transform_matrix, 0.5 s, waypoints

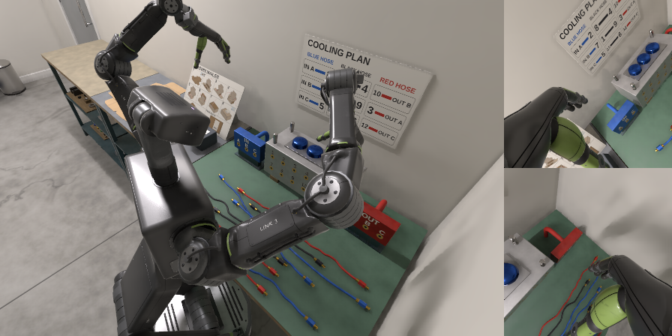R 495 -91 411, -9 36 -93, 43 -83 -36, 96, tips 15 -12 123, 21 106 124, 4 106 125, -13 107 122, -28 104 102. L 296 381 528, 0 0 -100, -100 0 0, 96, tips 15 12 123, 21 -106 124, 4 -106 125, -13 -107 122, -28 -104 102. Base. Camera -1 -513 922, 33 63 -70, 90 -45 2
right matrix: 0.901 0.426 -0.086 0.495 0.426 -0.829 0.362 -0.091 0.083 -0.363 -0.928 0.411; gripper: 0.096; thumb: 0.015 -0.012 0.123; index: 0.021 0.106 0.124; middle: 0.004 0.106 0.125; ring: -0.013 0.107 0.122; little: -0.028 0.104 0.102
left matrix: 0.002 -1.000 0.001 0.296 -1.000 -0.002 -0.004 0.381 0.004 -0.001 -1.000 0.528; gripper: 0.096; thumb: 0.015 0.012 0.123; index: 0.021 -0.106 0.124; middle: 0.004 -0.106 0.125; ring: -0.013 -0.107 0.122; little: -0.028 -0.104 0.102
base: 0.000 0.000 0.000

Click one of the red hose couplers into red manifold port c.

right matrix: 0.838 -0.535 0.111 0.543 -0.544 -0.803 0.243 -0.240 -0.041 -0.264 -0.964 0.270
left matrix: 0.002 -1.000 0.001 0.296 -1.000 -0.002 -0.004 0.380 0.004 -0.001 -1.000 0.528
